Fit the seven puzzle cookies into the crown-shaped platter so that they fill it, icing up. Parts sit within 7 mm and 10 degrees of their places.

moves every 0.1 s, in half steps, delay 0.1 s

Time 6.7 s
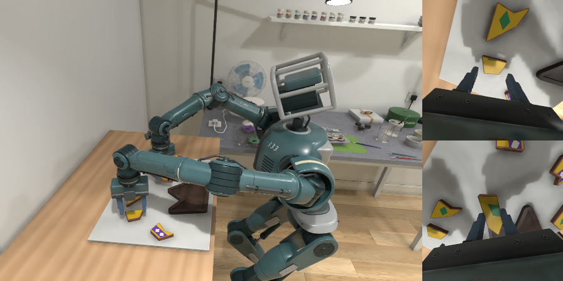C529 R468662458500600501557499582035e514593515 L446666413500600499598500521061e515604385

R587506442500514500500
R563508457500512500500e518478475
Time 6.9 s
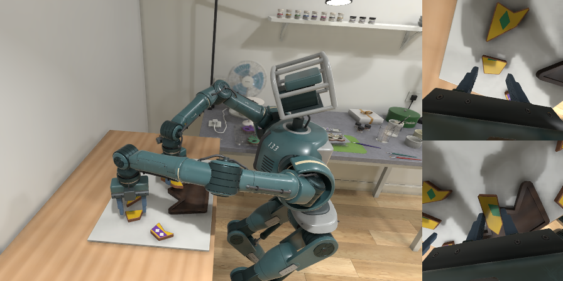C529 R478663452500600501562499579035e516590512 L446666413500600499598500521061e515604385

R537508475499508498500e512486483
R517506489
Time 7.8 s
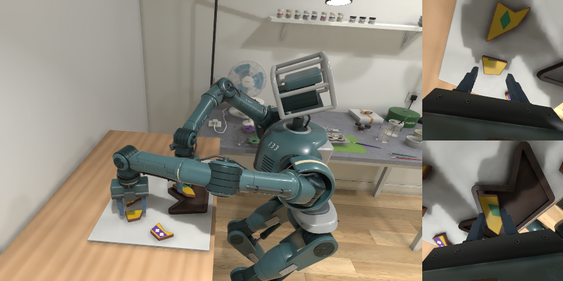C529 R485666447500600501566499575035e518588510 L446668413500600499598500521061e515605385

R500520500 L500520500
R497516500 L500516500
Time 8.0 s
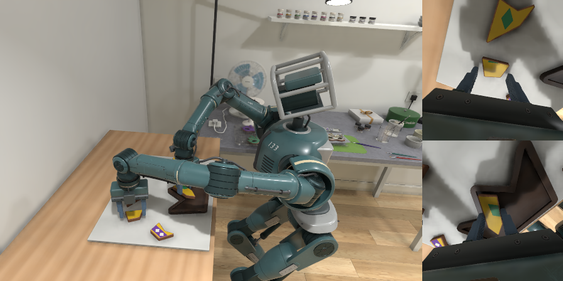C529 R485668447500600501566499575035e517589509 L446671413500600499598500521061e515606385

R497510500 L500510500500500500493
L500504500
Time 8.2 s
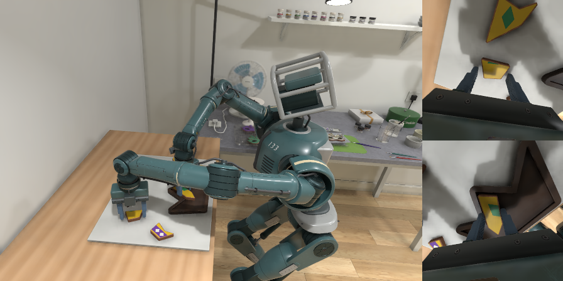C529 R485669446500600501566499575035e517590509 L446672413500600499598500521061e514606385

R500502500
L500500500500500500493
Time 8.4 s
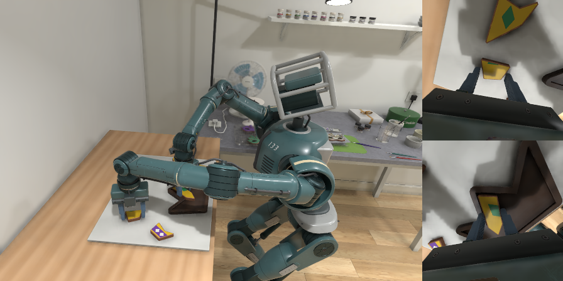C529 R485669446500600501566499575035e517590509 L446672413500600499598500521054e514606385

hold
L500500500500500500495
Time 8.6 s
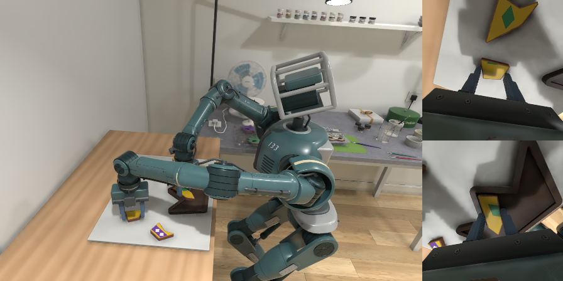C529 R485669446500600501566499575035e517590509 L446672413500600499598500521049e514606385

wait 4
R500502500500500500510
R500502500500500500508
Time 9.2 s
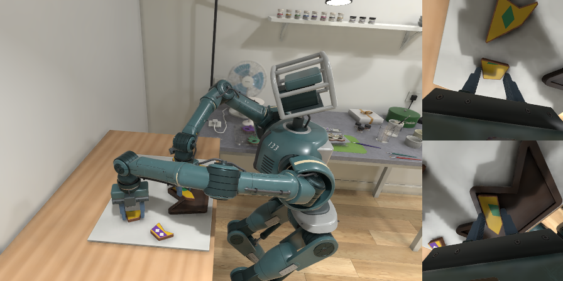C529 R485669446500600501566499575035e517590509 L446672413500600499598500521049e514606385

hold
hold
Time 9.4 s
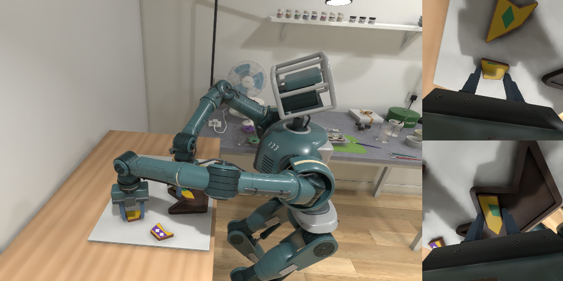C529 R485670446500600501566499575043e517590509 L446672413500600499598500521049e514606385

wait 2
R500496500
R500488500
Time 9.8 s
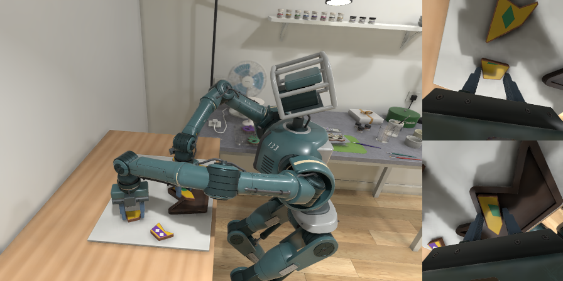C529 R485669446500600501566499575043e517590509 L446672413500600499598500521049e514606385

R494480508501504502500 L500494500
R481476524500512500500 L500482500
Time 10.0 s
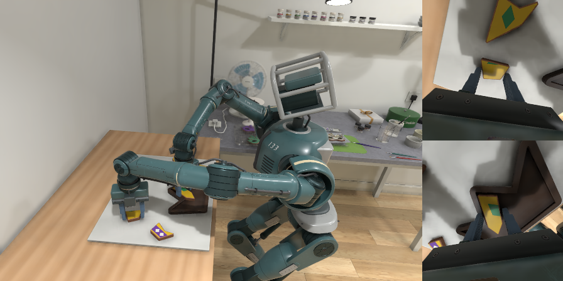C529 R485668447500600501566499575043e517589510 L446672413500600499598500521049e514606385

R460478546500526500539 L504470505500494500500
R437482572500542500500 L510468510500486500500
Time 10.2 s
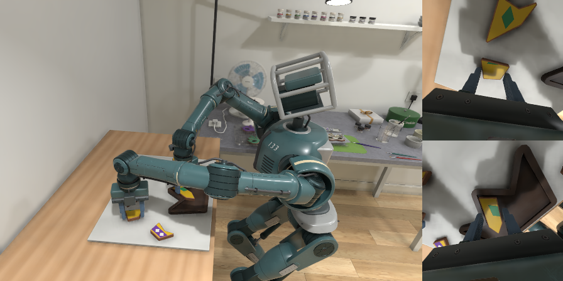C529 R482665450500600501571499571043e517588513 L446669413500600499598500522049e515605385

R426488586500550500500 L522472521500470500500
R421496593500554500500e483518552 L536478535500448500500
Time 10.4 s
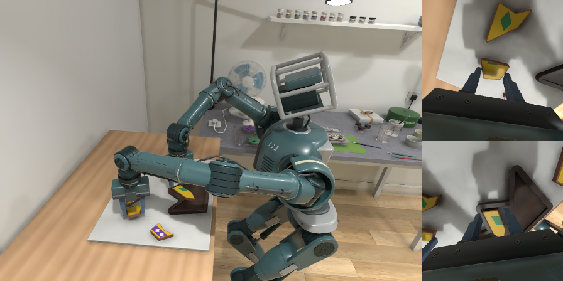C529 R474663459500600501582499557057e516589518 L447666414500600499596500529049e516602384

R419500594500556500500e477534557 L551486546499428498500
R418500595500554500500e476542553 L562494557499412498500
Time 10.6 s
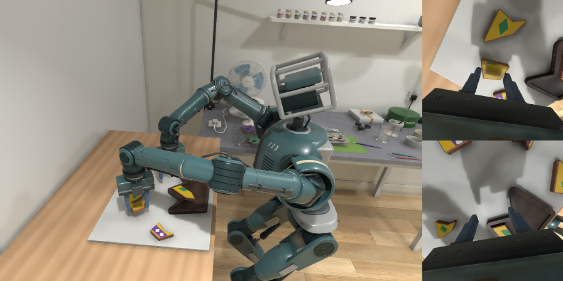C529 R465663469501600501592499538075e513592525 L452664419500600499586501551049e518598384

R419502594500554500500e479542541 L569498565500404500500
R423506592501554502500e480544529 L573498567500400500500
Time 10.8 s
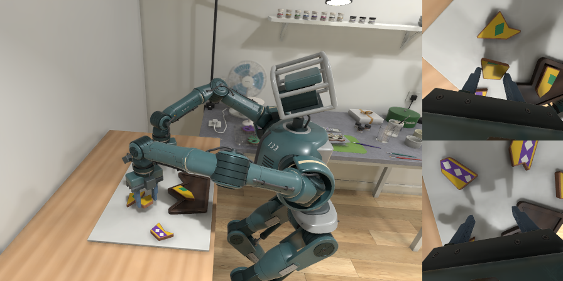C529 R456663480501600501598499518082e511597529 L459663425500600499564501577049e521593385

R434508577501544502500e482542520 L573498567500398500500
R453508554500530500500 L572500565500398500500
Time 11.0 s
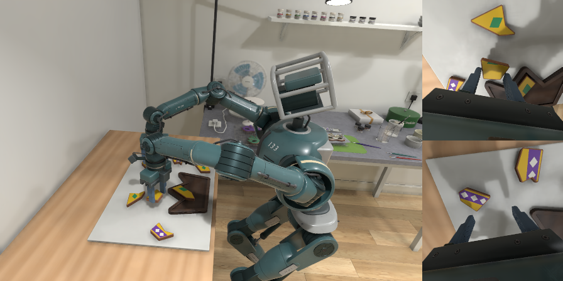C529 R448664490501600501600499498082e509602532 L467663433500600499530501595049e523587388

R474506529500518500500 L572502565502398499500e527448545
R490502510 L572504565502398499500e530446556
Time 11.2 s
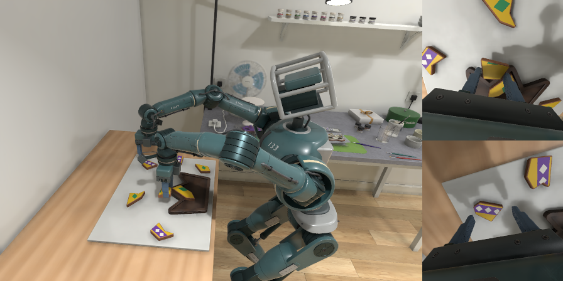C529 R444665495501600500599499488082e508604532 L475663440500600499492501600049e526581393

R498502501501500502500 L567504559500406500500e522460546
R500500500 L556506550500420500500e508484522
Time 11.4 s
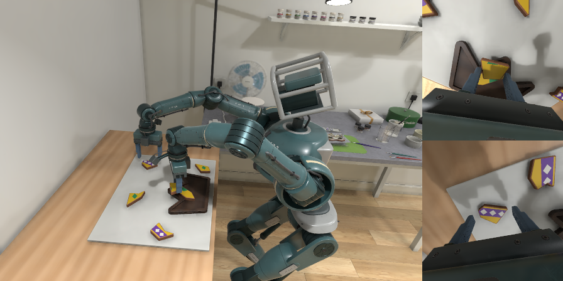C529 R443665496501600501599499486082e508604532 L483664448500600499455501589049e529576398

L542506538500440500500e497502505
L526506525500460500500e492510499
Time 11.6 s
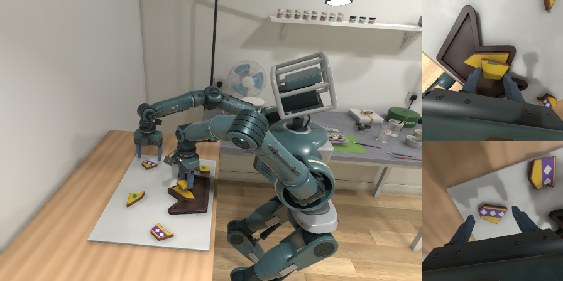C529 R443665495501600501599499487082e508604532 L489664453500600499432500574049e529576399

L514504514502478499500e492508496
Le497504497
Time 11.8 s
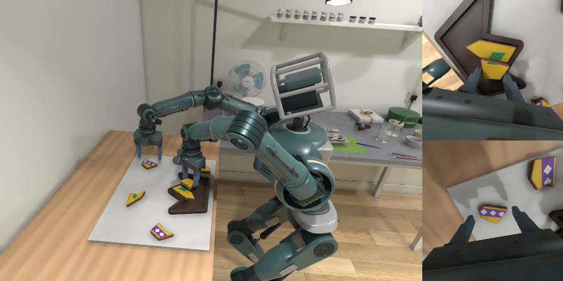C529 R443665496501600501599499487082e508604532 L491665455500600499424500565049e528577399

L500500500500498500500
hold
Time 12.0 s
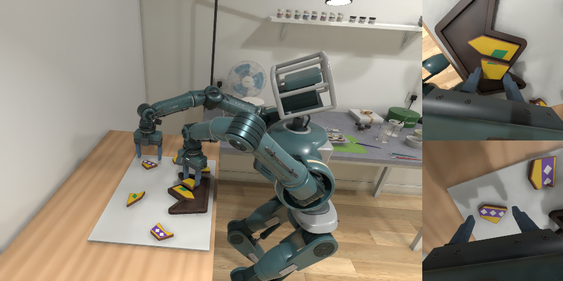C529 R443665495501600501599499487082e508604532 L492665456500600500422500563049e528577399

hold
R502512499 L500506500
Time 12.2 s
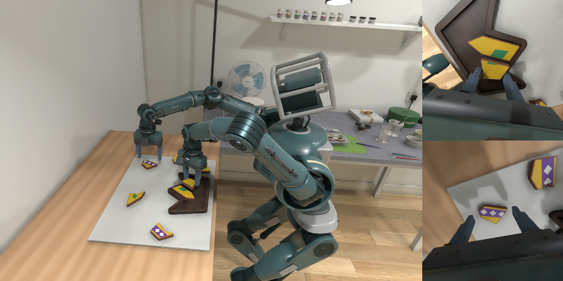C529 R443665495501600501599499487082e508604532 L492665456500600499422501563049e528577399

R502522499 L500512500
R500526500 L499518498
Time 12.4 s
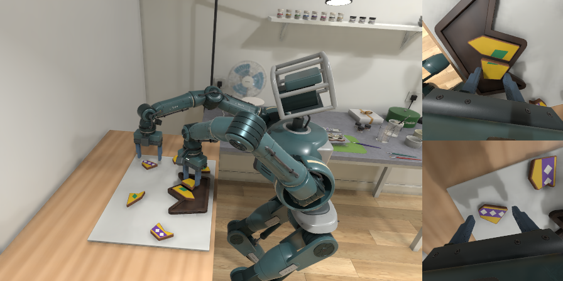C529 R443667495501600501599499487082e508605532 L492666456500600499422500563049e528577399

R498524501 L499520498
R500516500 L499516498
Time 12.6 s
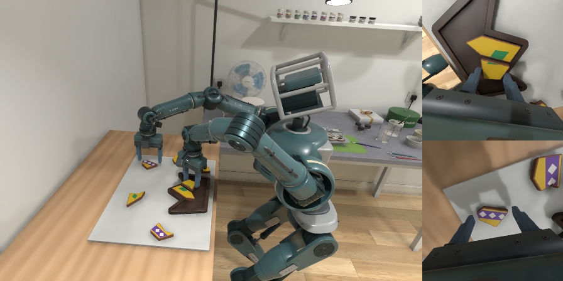C529 R443669495501600501599499487082e507606532 L491668455500600499422501563049e527578400

R500510500500500500493 L498512501
L500506500
